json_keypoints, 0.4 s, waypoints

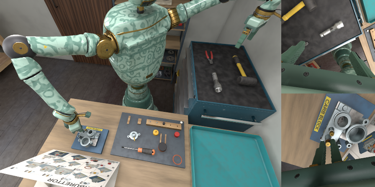R 177 -541 116, -1 0 -100, 99 -16 -1, 13. L 458 361 476, 0 0 -100, 0 -100 0, 110. Base. Camera 637 -446 867, -48 36 -80, 60 80 0
{"right": {"points": [178.0, -541.5, 235.7, 161.1, -538.7, 115.8, 193.6, -544.0, 115.6]}, "left": {"points": [457.5, 361.1, 596.2, 457.9, 295.9, 476.3, 457.7, 425.9, 476.1]}, "base": [0.0, 0.0, 0.000]}

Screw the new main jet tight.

{"right": {"points": [178.2, -541.5, 236.0, 164.5, -537.3, 116.1, 190.6, -545.3, 116.0]}, "left": {"points": [457.6, 361.2, 596.1, 458.0, 296.0, 476.2, 457.8, 426.0, 476.0]}}
